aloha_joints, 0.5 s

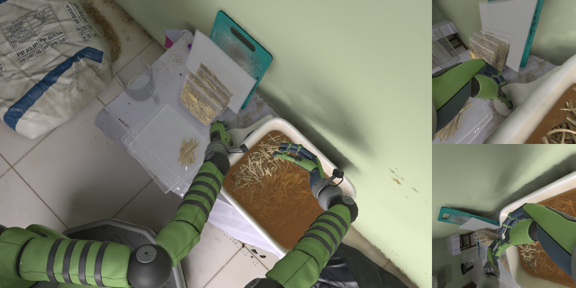R joints 2 65 -15 62 61 61 3, 779 -97 202, -27 95 -16, 72 9 -69, 42, tips 15 12 146, 23 69 144, 6 69 143. L joints -56 97 -65 86 36 21 82, 733 68 21, 28 -14 -95, -42 -91 1, 21, tips 16 -24 147, 23 -61 143, 6 -59 142. Torso joints 290. Camera 448 -142 1447, 17 15 -97, 70 -71 1
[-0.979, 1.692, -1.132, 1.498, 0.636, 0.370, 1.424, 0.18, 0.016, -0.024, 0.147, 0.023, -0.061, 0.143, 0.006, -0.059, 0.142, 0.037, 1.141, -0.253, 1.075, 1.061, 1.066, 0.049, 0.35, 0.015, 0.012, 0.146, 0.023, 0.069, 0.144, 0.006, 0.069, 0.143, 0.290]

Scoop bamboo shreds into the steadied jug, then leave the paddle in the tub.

[-0.988, 1.702, -1.139, 1.495, 0.634, 0.380, 1.434, 0.00, 0.016, -0.043, 0.146, 0.021, -0.046, 0.139, 0.006, -0.053, 0.141, 0.037, 1.141, -0.253, 1.075, 1.060, 1.066, 0.050, 0.36, 0.015, 0.013, 0.146, 0.023, 0.069, 0.144, 0.006, 0.069, 0.143, 0.290]
